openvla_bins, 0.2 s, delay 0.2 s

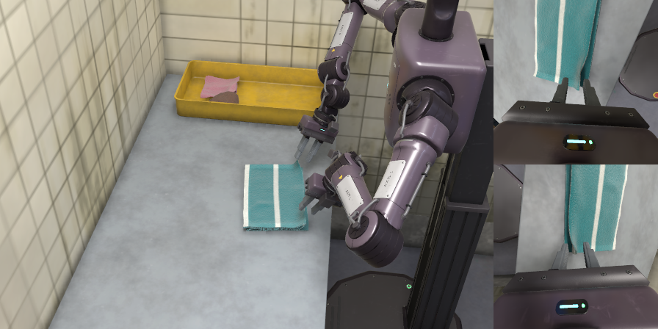R 173 -25 1910, -41 84 35, -88 -26 -40, 29. L 171 119 1733, -45 54 72, 89 32 31, 29. Base. Camera 1266, 0 -77 -64

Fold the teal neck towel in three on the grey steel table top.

125 127 127 133 125 119 66 124 127 127 127 128 120 66 128 128 128
